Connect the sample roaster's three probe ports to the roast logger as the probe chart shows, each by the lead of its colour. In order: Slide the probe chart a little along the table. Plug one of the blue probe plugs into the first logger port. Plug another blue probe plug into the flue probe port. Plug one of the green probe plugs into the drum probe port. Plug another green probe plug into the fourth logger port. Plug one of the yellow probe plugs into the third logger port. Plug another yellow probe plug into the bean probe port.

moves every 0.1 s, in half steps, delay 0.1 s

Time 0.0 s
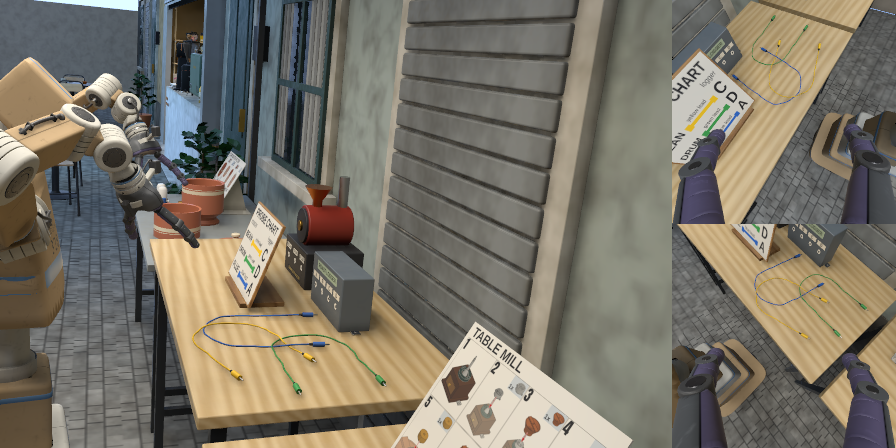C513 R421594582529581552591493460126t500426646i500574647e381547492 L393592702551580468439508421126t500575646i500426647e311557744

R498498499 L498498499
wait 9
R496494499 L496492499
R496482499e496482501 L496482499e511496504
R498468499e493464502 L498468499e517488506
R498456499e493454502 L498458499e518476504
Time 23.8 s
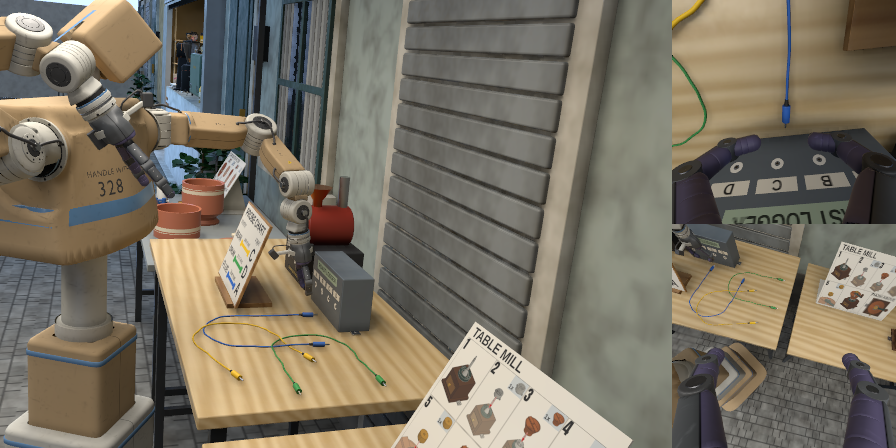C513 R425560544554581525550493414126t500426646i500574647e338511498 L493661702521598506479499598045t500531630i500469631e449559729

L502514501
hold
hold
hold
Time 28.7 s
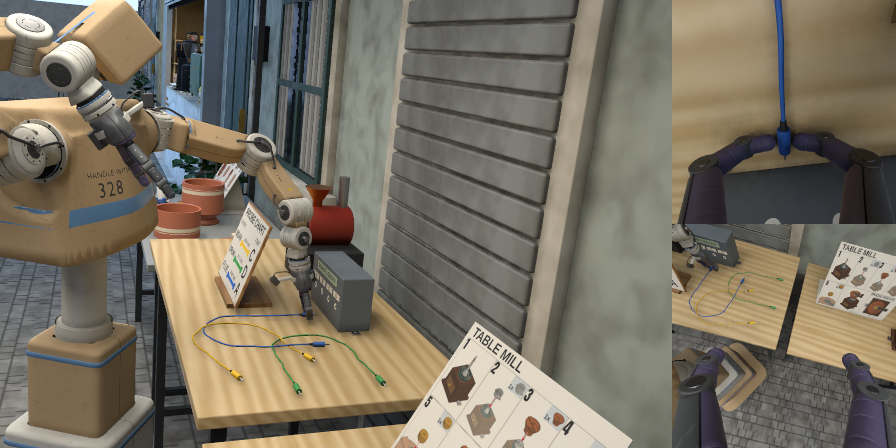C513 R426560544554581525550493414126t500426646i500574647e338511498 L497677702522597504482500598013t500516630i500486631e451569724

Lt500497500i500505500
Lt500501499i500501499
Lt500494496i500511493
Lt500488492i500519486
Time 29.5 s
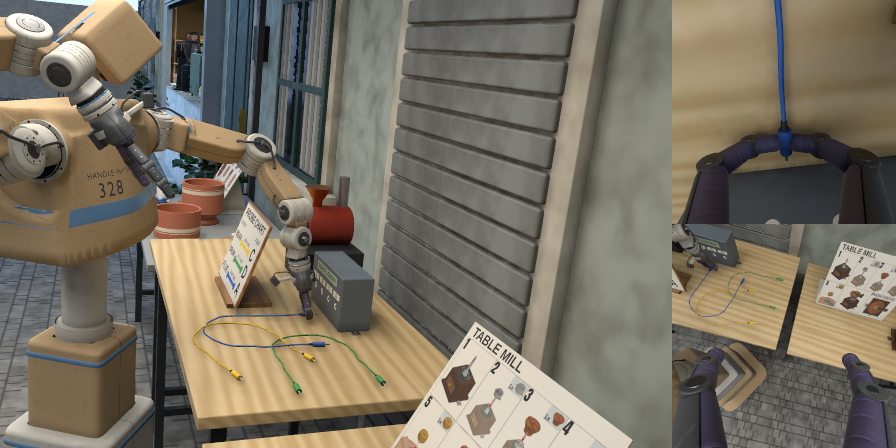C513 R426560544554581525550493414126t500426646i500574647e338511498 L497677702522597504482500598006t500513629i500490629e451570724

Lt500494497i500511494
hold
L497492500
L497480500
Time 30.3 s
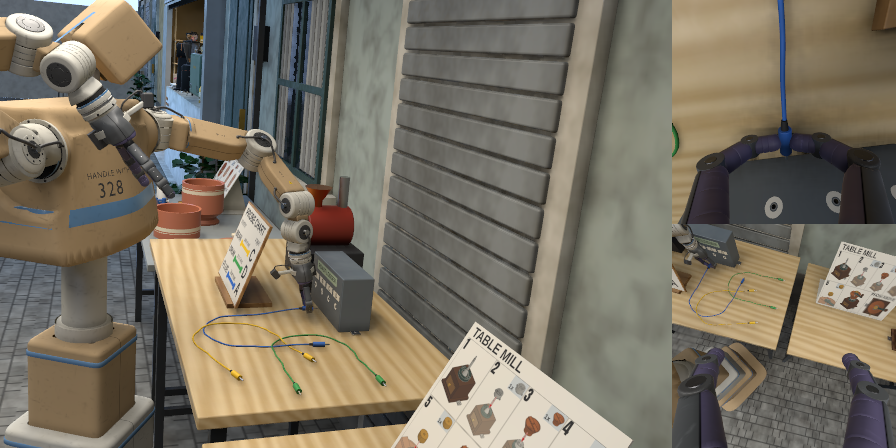C513 R426560544554581525550493414126t500426646i500574647e338511498 L496670701518598505480499598006t500513629i500490630e451564724

L476476495507486525500t500490494i500517490
L481488509504484525500t500488493i500519488
L485494531502484521500t500487492i500520486
L489500556499486512500
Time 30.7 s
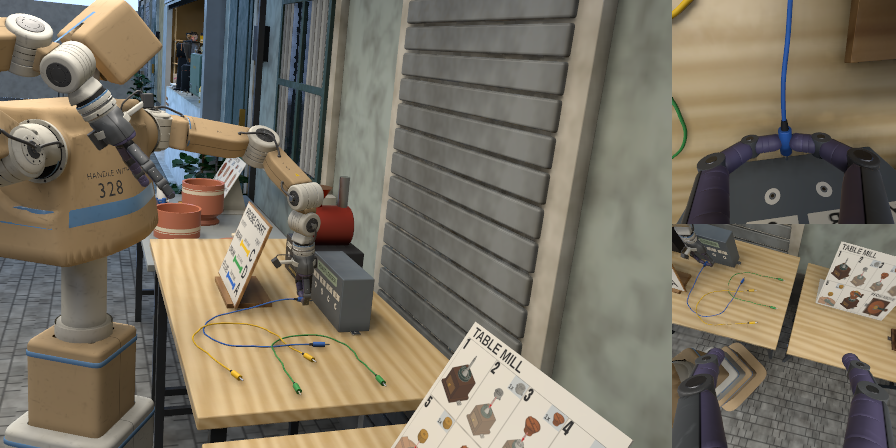C513 R426560544554581525550493414126t500426646i500574647e338511498 L492666702501600509471491595006t500513629i500490630e454564719

L493502574496490502500t500488493i500518488
L494500582497496490500t500492496i500513493
L497494579497500480500i500512493
L498486563497504473500e453484575
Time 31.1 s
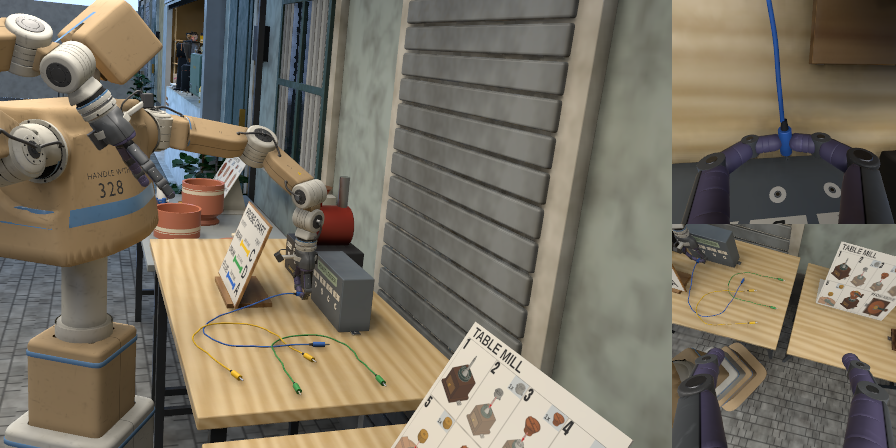C513 R426560544554581525550493414126t500426646i500574647e337511498 L490667717502600508466494594006t500513629i500490630e447563731

L500484544499506474500t500492496e458482558
L500486527500504480500
L499488514499502487500
hold
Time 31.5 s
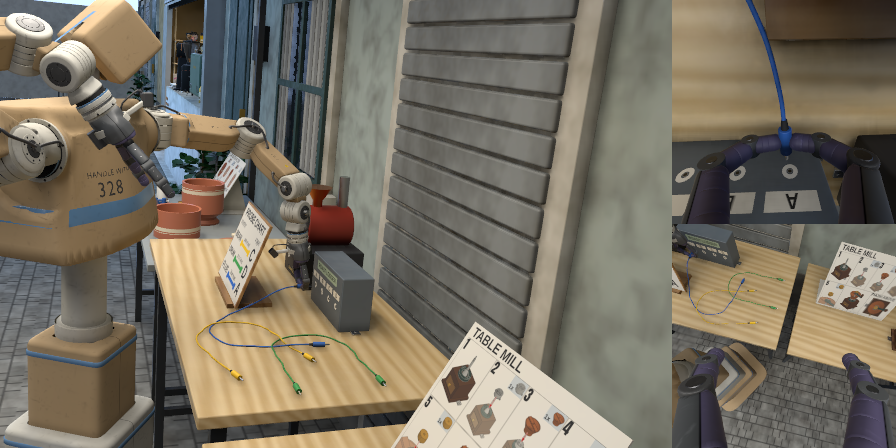C513 R425560544554581525550493414126t500426646i500574647e338510498 L491664726518598506468500595006t500513630i500490630e440560741

L497496500500500497500
hold
hold
L498496499
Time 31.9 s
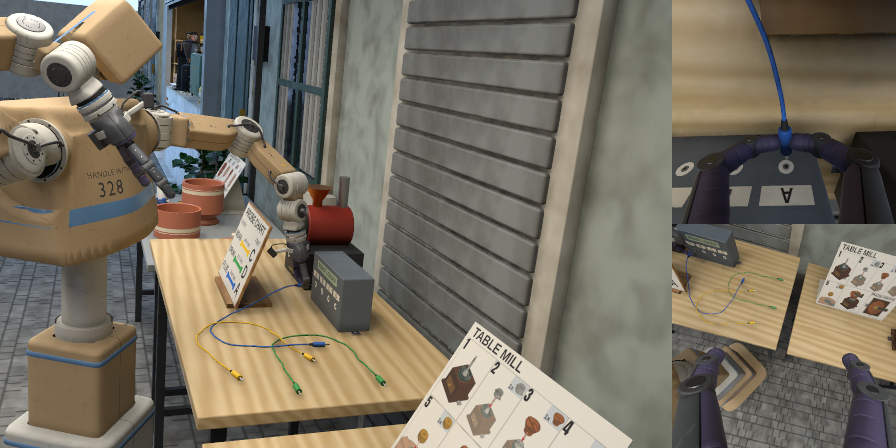C513 R426560544554581525550493414126t500426646i500574647e338510498 L491664726520598506468500595006t500513630i500490630e439560741

L503496500
L507496500
L509496501
L510496503
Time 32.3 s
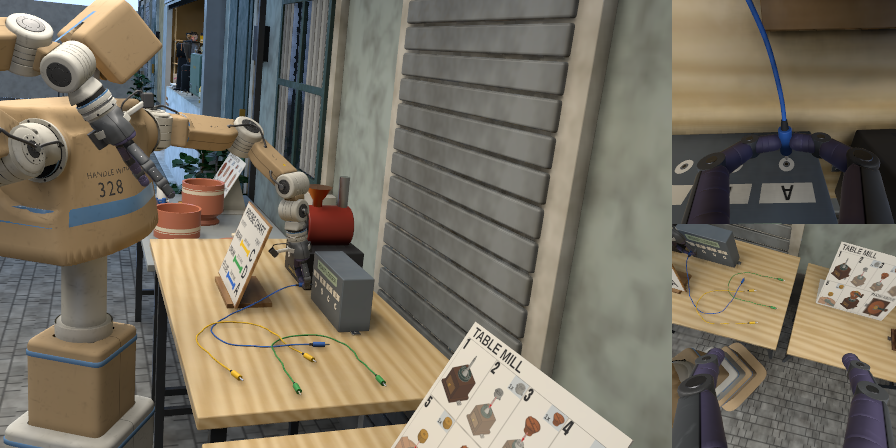C513 R426560544554581525550493414126t500426646i500574647e338510498 L493664727520598506468500595006t500513630i500490630e440560740

L509496504
L509496504
L509496501
L510496503i500513493
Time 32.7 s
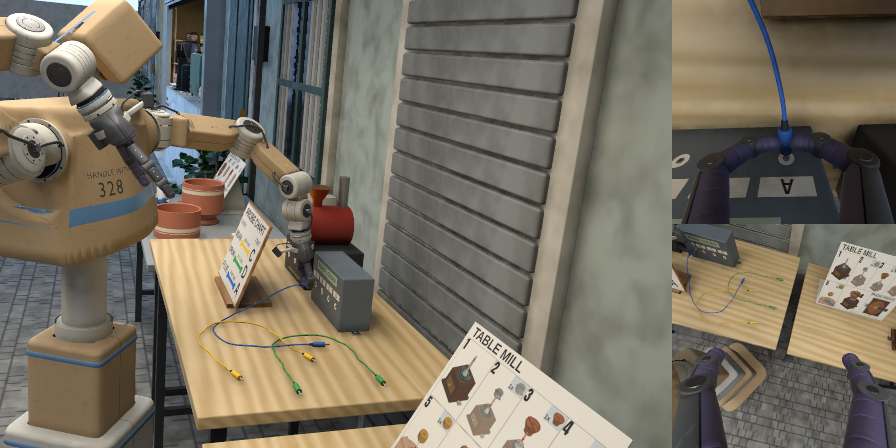C513 R425560544554581525550493414126t500426646i500574647e338510498 L495664727520598506468500595006t500513630i500490630e441561739

L512496504t500490494i500515491
L512496504t500488493i500518489
L506496502t500487492i500520487
Lt500486491i500522484
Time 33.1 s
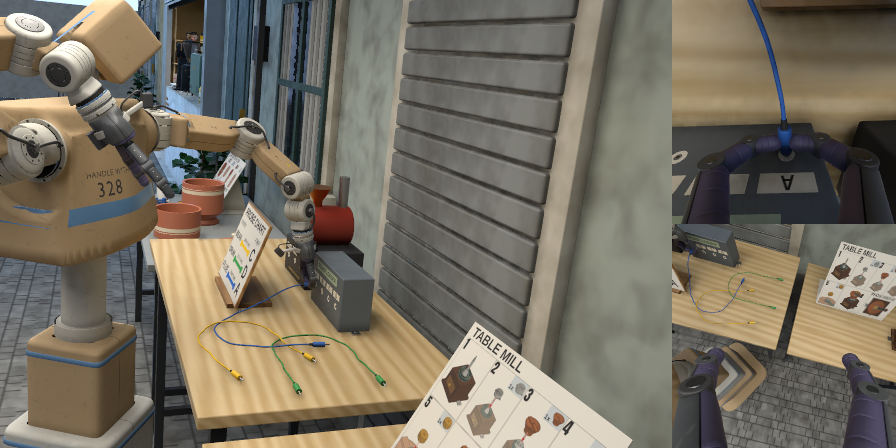C513 R425560544554581525550493414126t500426646i500574647e338510498 L496664728519598506468500595006t500513630i500490630e442561738

Lt500484490i500525482
Lt500484489
hold
L506494502i500525481
L508494503
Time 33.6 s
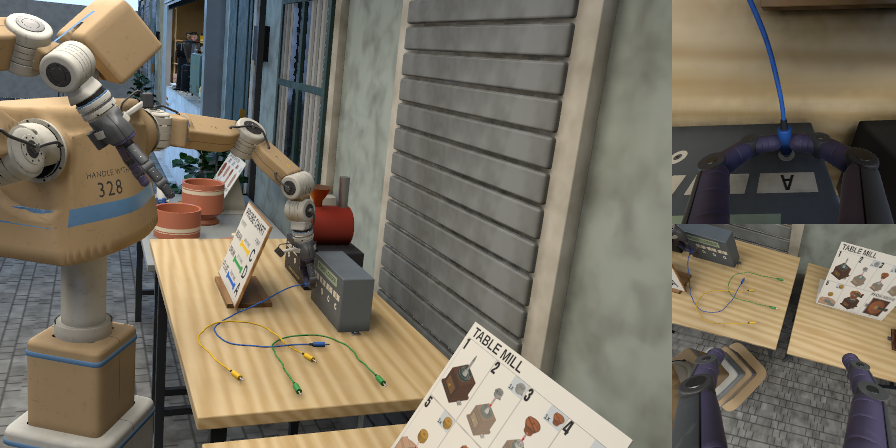C513 R425560544554581525550493414126t500426646i500574647e338510498 L496664728519598506468500595005t500512630i500490630e442561738

L509494504
L511494505
L515494506
L515494506
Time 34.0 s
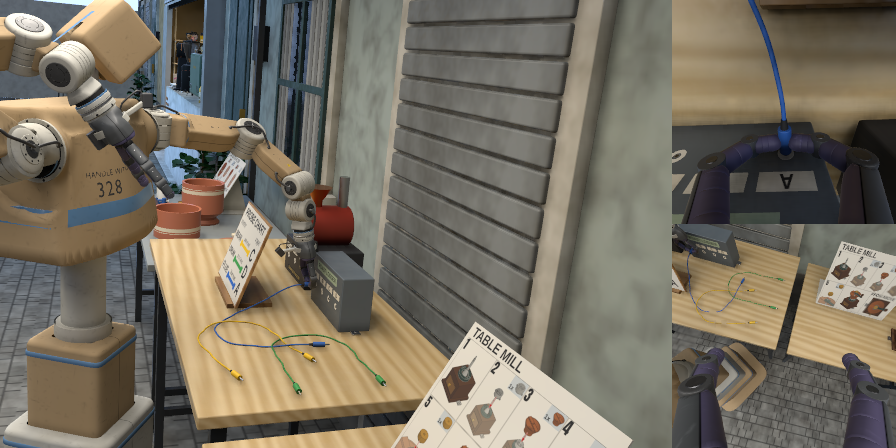C513 R425560544554581525550493414126t500426646i500574647e338510498 L497664728519598506468500595005t500512629i500490630e443561738

L515494506
hold
hold
L500496500
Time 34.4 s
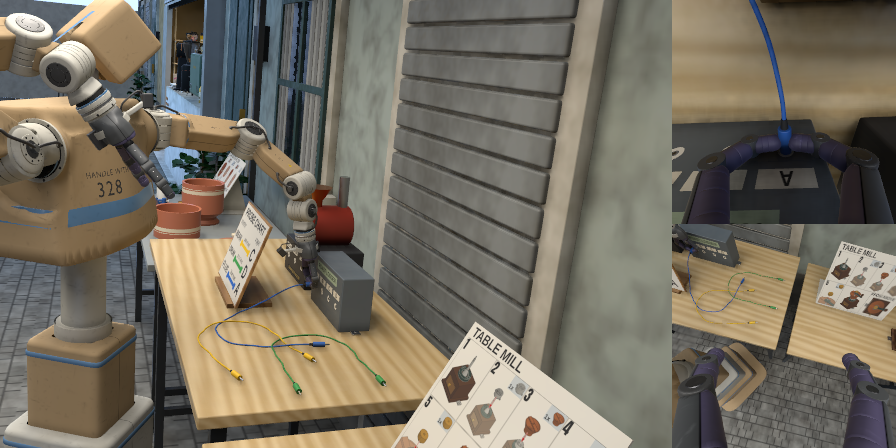C513 R425560544554581525550493414126t500426646i500574647e338510498 L497664728519598506468500595005t500512629i500490630e443561737

L494496498
L492496497
Lt500486491i500523483
Lt500489494i500519488
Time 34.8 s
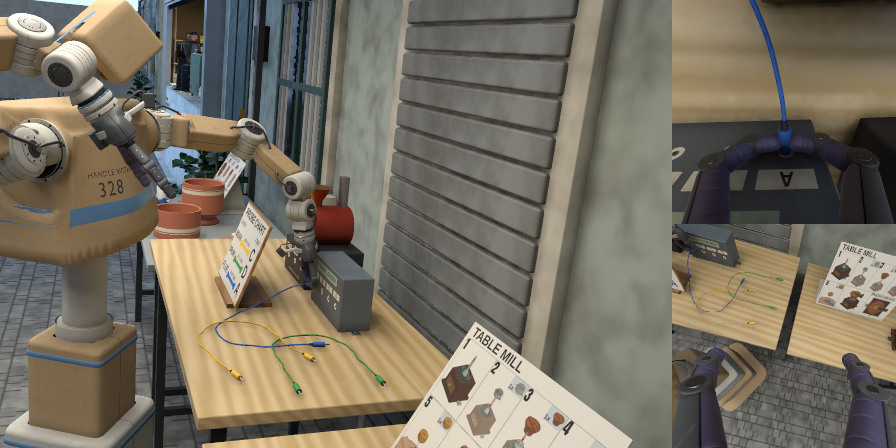C513 R426560544554581525550493414126t500426646i500574647e338510498 L497664728520598506468500595005t500512630i500490630e442561738

Lt500490494i500518489
Lt500488492i500520486
Lt500486491i500522484
Lt500489493i500518488
L498498499t500496498i500507497
L500498500t500501500i500499500
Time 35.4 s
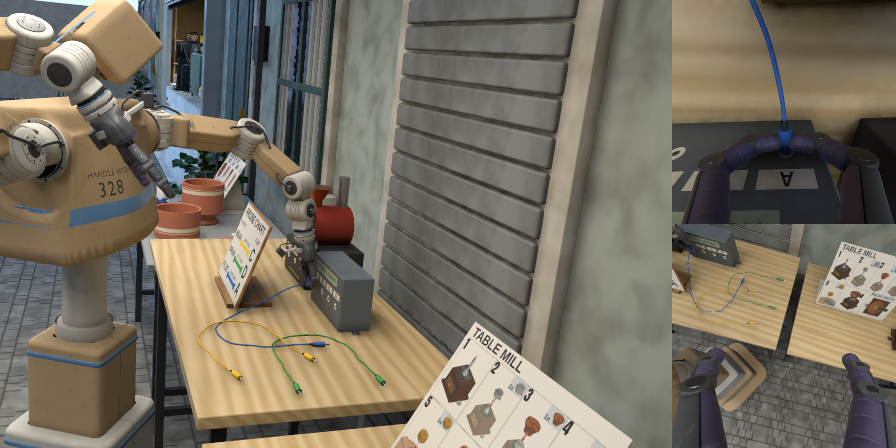C513 R426560544554581525550493414126t500426646i500574647e338511498 L497664728520598506468501595005t500513630i500490631e442561738

L502498501t500504500i500497500
Lt500505500i500495500
Lt500517499i500482499
L498496499t500518501i500479499
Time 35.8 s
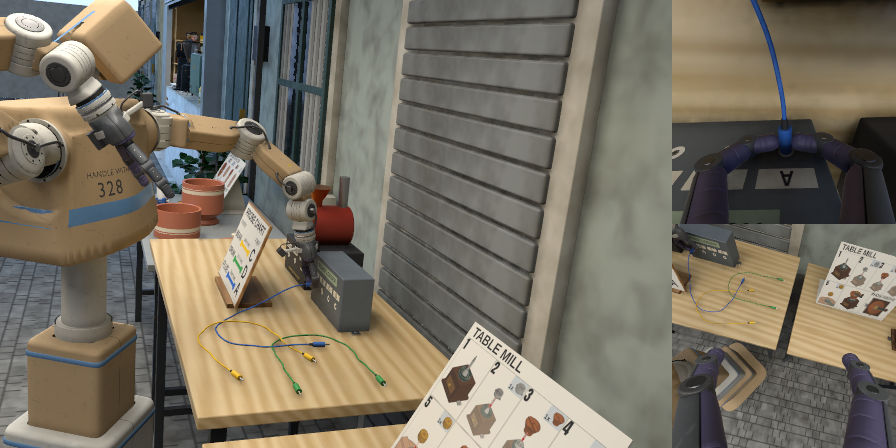C513 R426560544554581525550493414126t500426646i500574647e338510498 L498664728520598506468500595014t500517630i500486631e442561738

L496492499t500512501i500485500
L494486498t500503501
L491478496i500499500
L489470492500500503500
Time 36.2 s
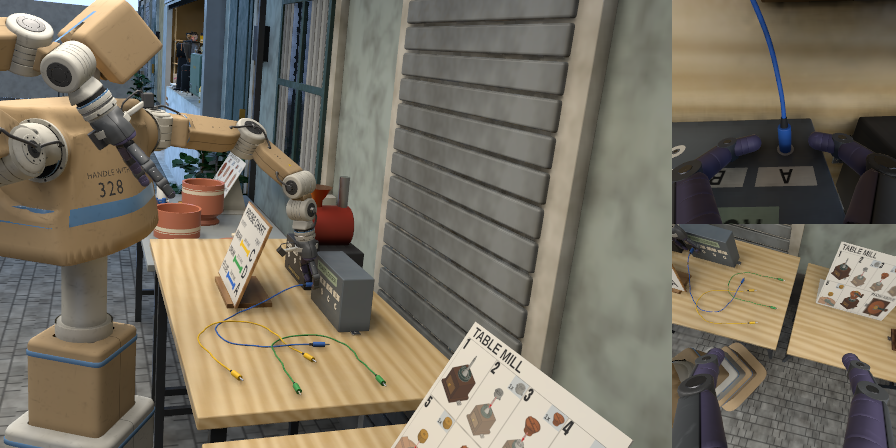C513 R426560544554581525550493414126t500426646i500574647e338511498 L497662728520598506468500595046t500532631i500469631e442560739

L487464481502498507500t500499499
L488464466503496512500
L492476447504496518500t500500499
L499492427506496522500
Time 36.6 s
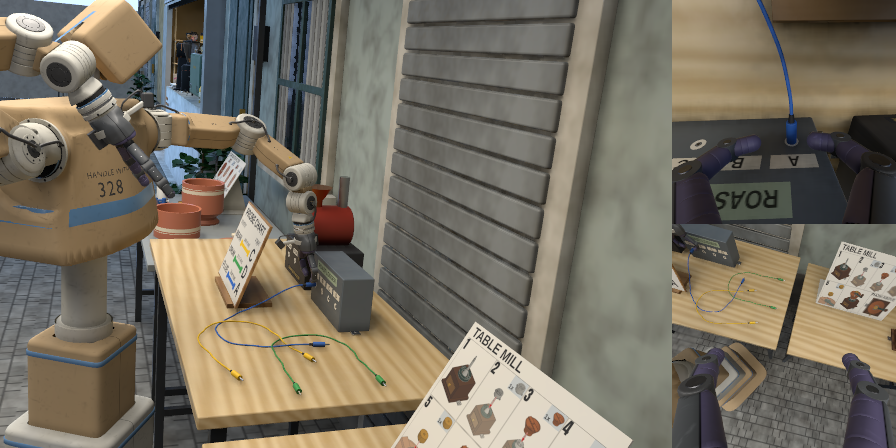C513 R425560544554581525550493414126t500426646i500574647e338510498 L495656723514599508467497594044t500531630i500470631e445557735

L506500410507498520500
L511500397507504518500
L511498389506508509500e545504394
L510496388503510500500
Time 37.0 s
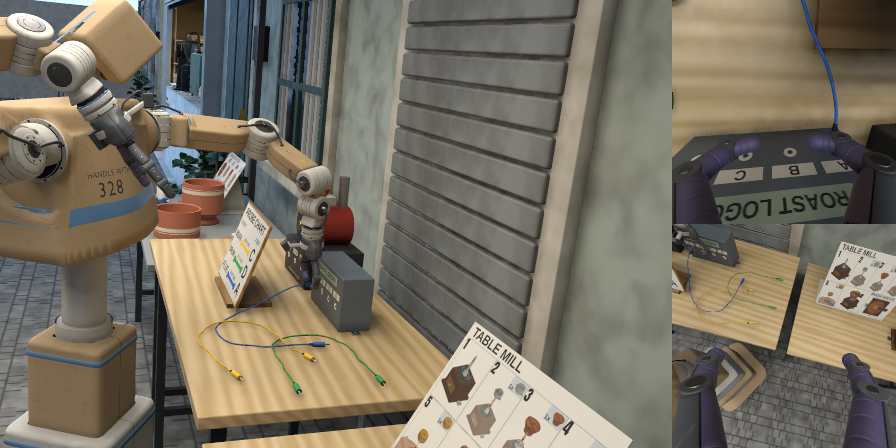C513 R426560544554581525550493414126t500426646i500574647e338511498 L497656704501599512468489594044t500531630i500470631e456559715

L509494383499514492500
L507494381497514488500
L507498379495514484500
L508502380494516481500
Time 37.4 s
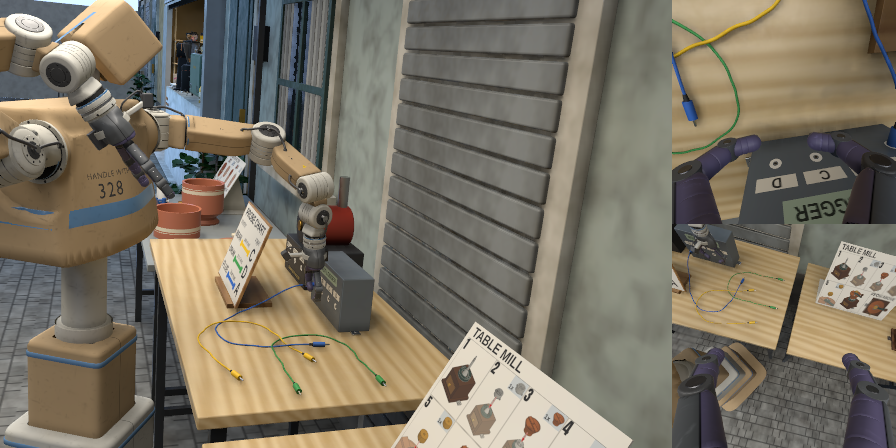C513 R425560544554581525550493414126t500426646i500574647e337511498 L499656679508599512476491597044t500531630i500470631e460559701

L508506390493514480500
L506512403491512481500e501514451
L506522430492508484500e499516460
L506532455494506488500
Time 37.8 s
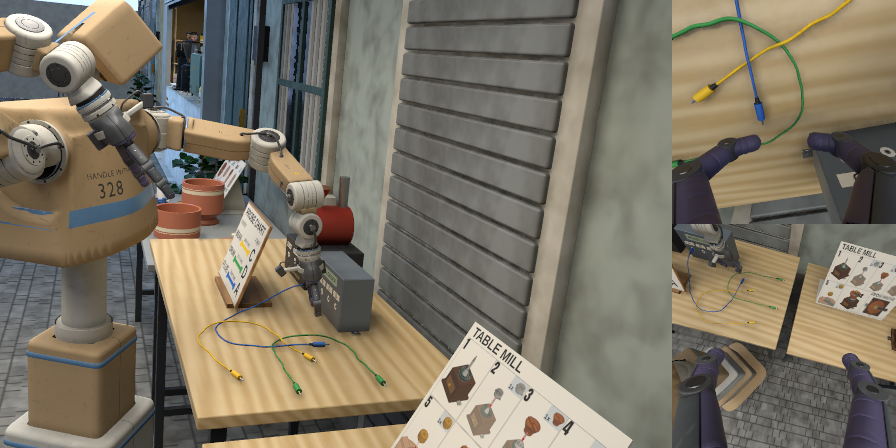C513 R425560544554581525550493414126t500426646i500574647e338511498 L502658657522597506485498599044t500531630i500470631e460562690

L505532476
L503526492498502496500
L500514500
hold
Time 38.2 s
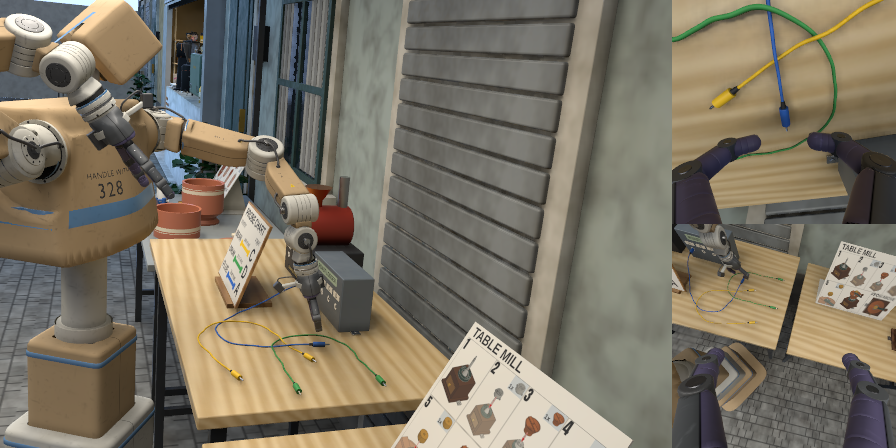C513 R426560544554581525550493414126t500426646i500574647e337511498 L503665652526597503487500599044t500531630i500470631e460567687

L498498503
hold
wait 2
L499498504
L498498506
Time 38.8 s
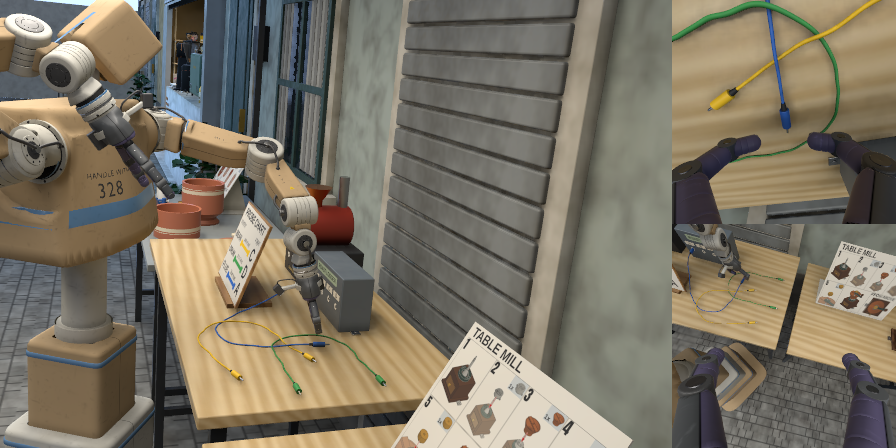C513 R425560544554581525550493414126t500426646i500574647e337511498 L503665652526596503487500599044t500531630i500470631e460567687

hold
hold
hold
L500512503500494500500t500493500i500505500
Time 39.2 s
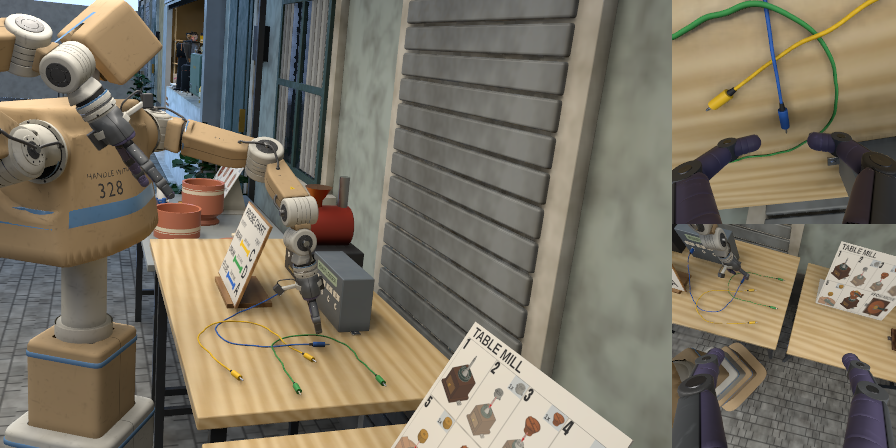C513 R425560544554581525550493414126t500426646i500574647e337511498 L503665652526596503487500599044t500531630i500470631e460567688

L503526502500490500500
L505536504500488500500i500505500
L505538504500488500500t500497500i500505500
L503532502500492500500t500498500i500505500
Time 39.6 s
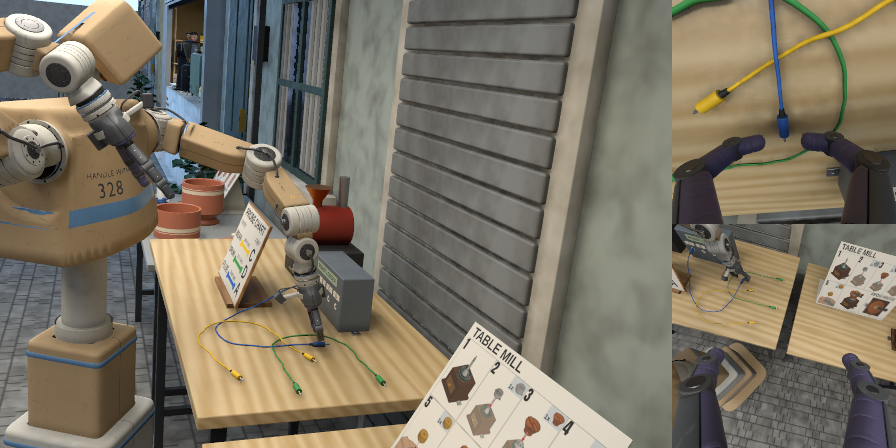C513 R426560544554581525550493414126t500426646i500574647e338511498 L504672653525597505479500598032t500524630i500475630e458573683

L503526502t500503500i500505500
L500518503i500505500
L499512502498500499500i500505500
Li500505500
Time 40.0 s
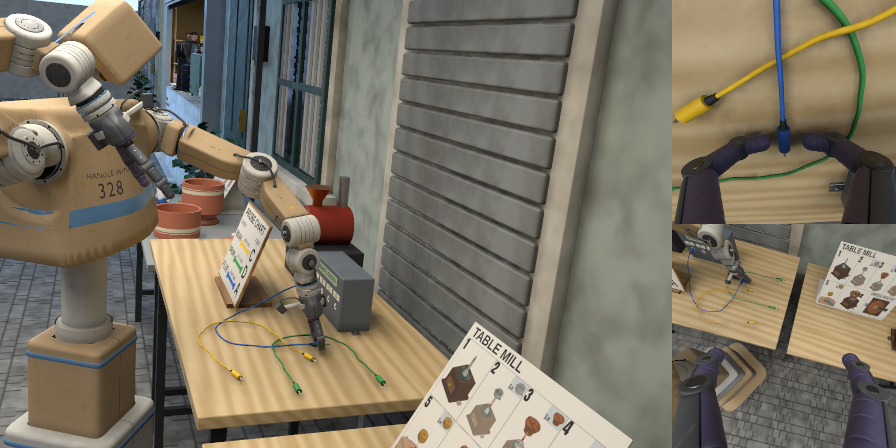C513 R425560544554581525550493414126t500426646i500574647e337511498 L505677653525597506478500597029t500527630i500481630e457577680

L499500502i500505500
Li500505500
Li500505500
Li500505500
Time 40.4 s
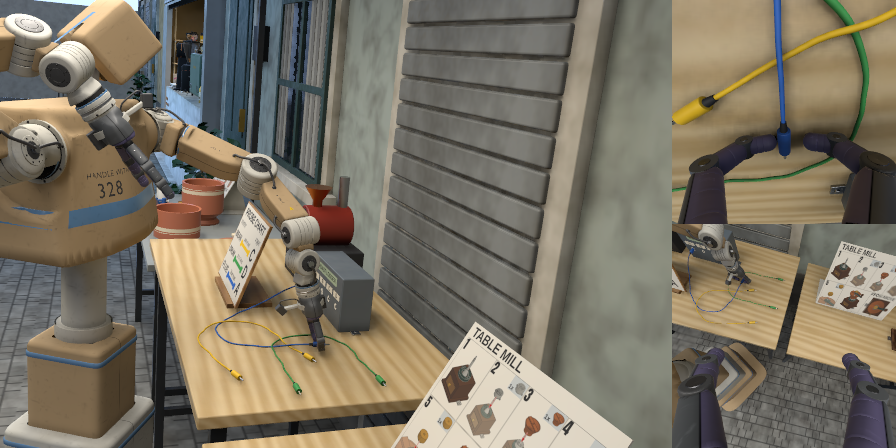C513 R425560544554581525550493414126t500426646i500574647e338511498 L505677652525597506477500597023t500527629i500486630e457577680

Li500505501
L498498503i500505501
Li500505500
Li500505500
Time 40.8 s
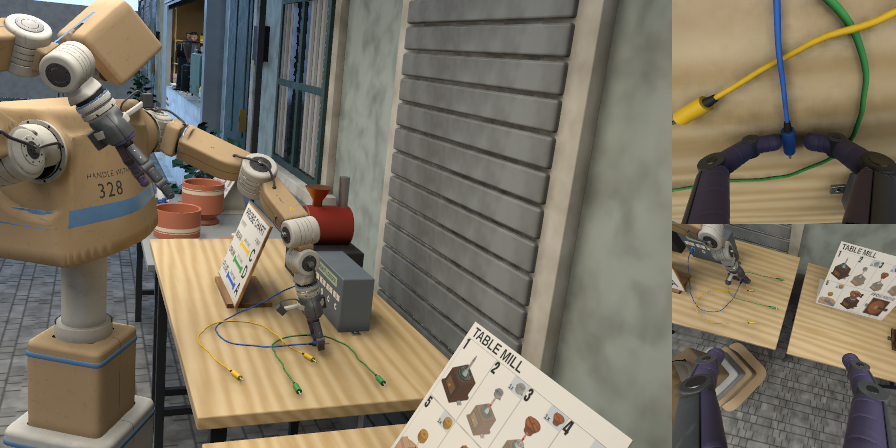C513 R425560544554581525550493414126t500426646i500574647e338511498 L505677652525597506477500597018t500527629i500492631e457577680

Lt500492499i500505497
Lt500485496i500513491
Lt500480492i500521484
Lt500484492
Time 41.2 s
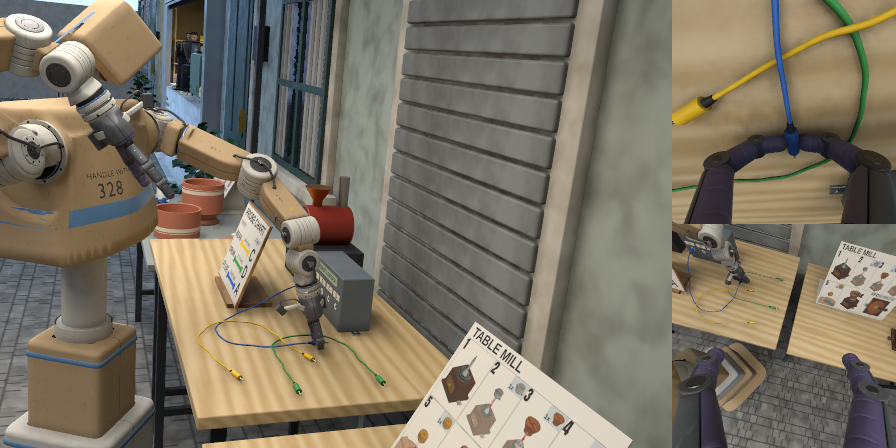C513 R426560544554581525550493414126t500426646i500574647e338511498 L505677653525597506477500597006t500519629i500496628e457577680

Lt500488495i500516490
Lt500493498i500511494
L498496503
L498484503t500493497
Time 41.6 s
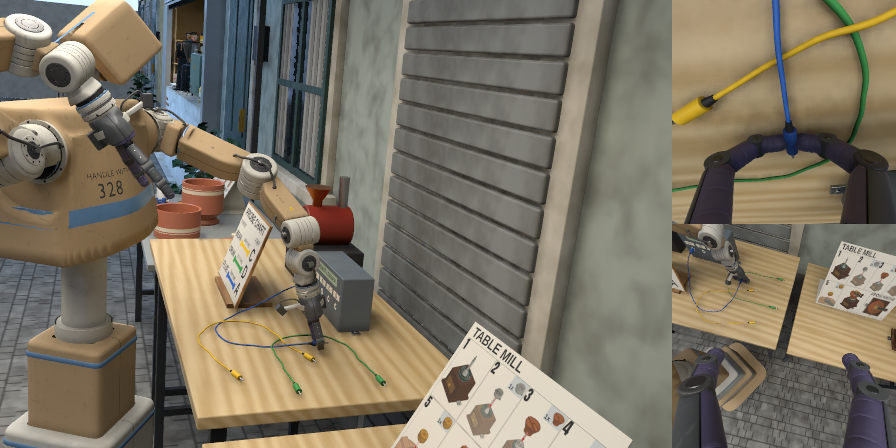C513 R425560544554581525550493414126t500426646i500574647e337511498 L505677653525597506478500597006t500519630i500496630e457577680

L497468508
L495448524499498504500
L491436543499496512500
L487436565497494518500t500491495i500514491
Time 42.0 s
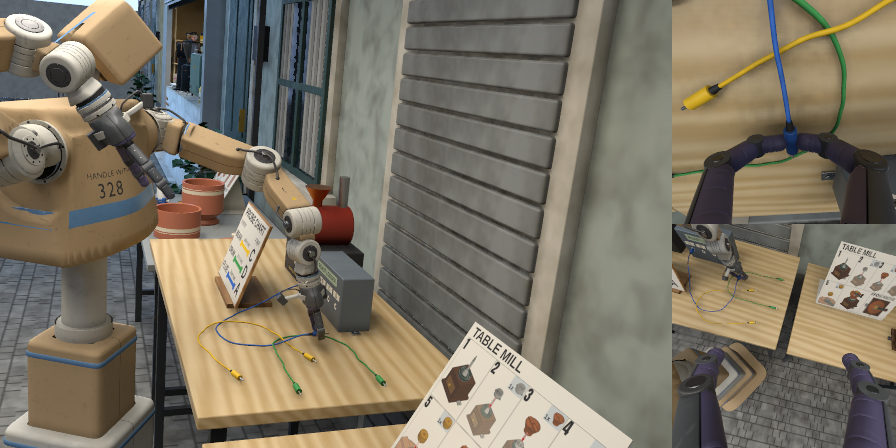C513 R426560544554581525550493414126t500426646i500574647e337511498 L504668657522597505476500597006t500519630i500496630e459570688

L484442587496492522500t500489494i500516489e507452565
L483450599496490526500t500487493i500518487
L481456605494490528500t500486492i500520485
L478464605496492526500t500484491i500522483
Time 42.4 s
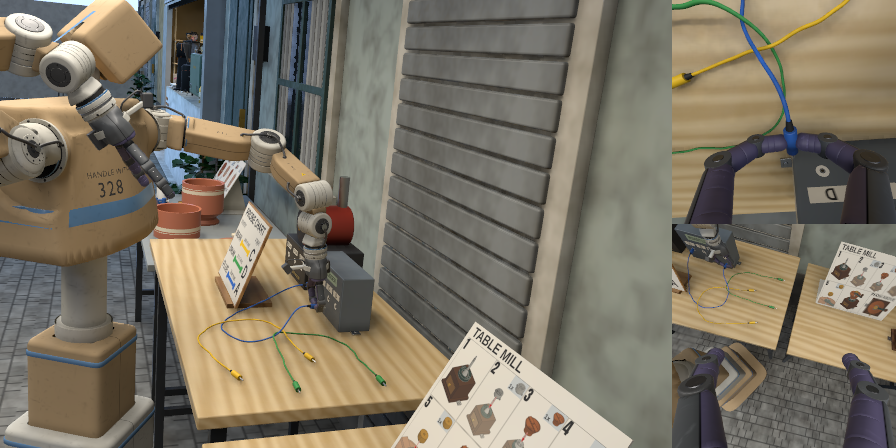C513 R425560544554581525550493414126t500426646i500574647e338511498 L501658675506600503470499595006t500519630i500496629e459561702

L475468608494492525500t500484490i500523481
L474474607495490524500
L473476609495490521500
L471480608494492518500
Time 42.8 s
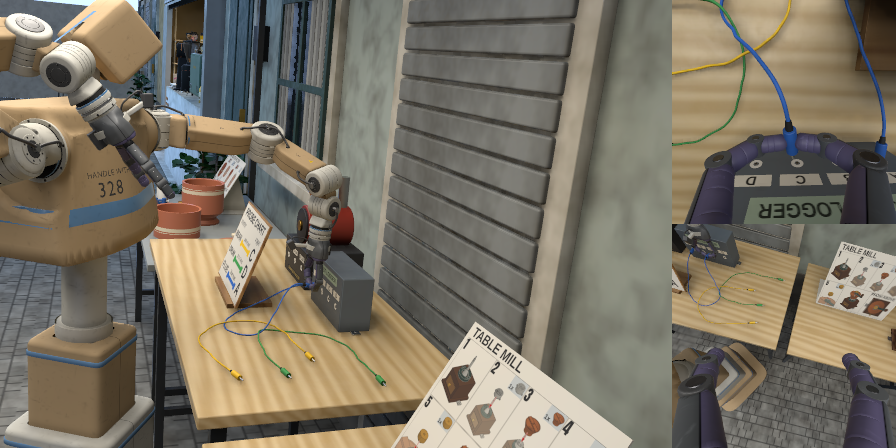C513 R426560544554581525550493414126t500426646i500574647e338511498 L496652698489599499464498593005t500518629i500496630e457558713

L469486604495494516500t500488493i500519486
L465492603496494512500t500491496i500514491
L463498602499494509500t500494497i500511493
L461508601500496503500
